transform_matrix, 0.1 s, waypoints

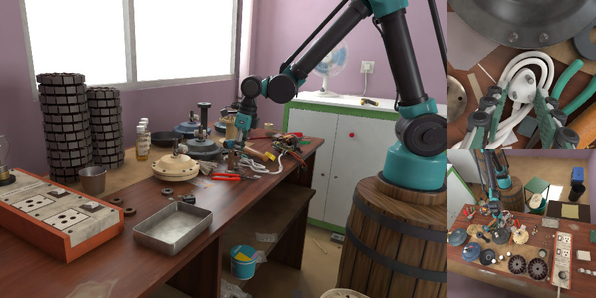R 703 -334 791, 13 -11 -98, -59 -81 2, 34. Camera 1030 716 1152, -24 -92 -30, -97 24 4
matrix: 0.799 -0.587 0.132 0.703 -0.576 -0.809 -0.114 -0.334 0.174 0.015 -0.985 0.791; gripper: 0.034

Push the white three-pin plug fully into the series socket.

matrix: 0.797 -0.589 0.135 0.704 -0.579 -0.808 -0.110 -0.337 0.174 0.010 -0.985 0.808; gripper: 0.001
